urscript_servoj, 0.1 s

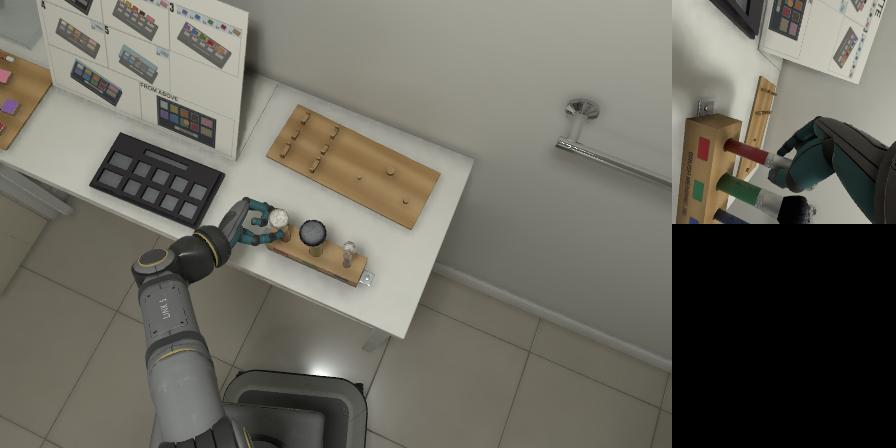R joints 27 11 56 126 -89 65 62, 468 4 122, 9 -80 -59, 100 7 6, 9, tips 10 25 104, 13 55 105, 5 38 53. Torso joints 524. Camera 229 -115 947, 29 3 -96, 9 -100 0
servoj([0.4712, 0.1995, 0.9691, 2.1907, -1.5607, 1.1283, 1.0857])
rq_move(226)
set_thumb([0.010, 0.025, 0.104])
set_index([0.013, 0.055, 0.105])
set_middle([0.005, 0.038, 0.053])
set_torso([0.524])

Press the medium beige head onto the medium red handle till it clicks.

servoj([0.4726, 0.1973, 0.9688, 2.1933, -1.5613, 1.1263, 1.0876])
rq_move(201)
set_thumb([0.012, 0.019, 0.104])
set_index([0.013, 0.060, 0.105])
set_middle([0.005, 0.036, 0.056])
